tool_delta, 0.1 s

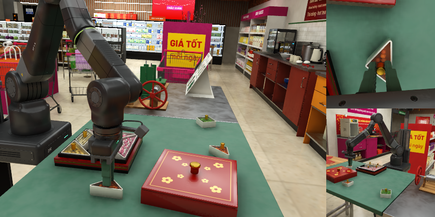R -122 374 580, 0 100 0, -10 0 -99, 14. Base. Camera 1238, 2 29 96, 100 -5 0

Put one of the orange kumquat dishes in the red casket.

R500499488500500500486 B500500500
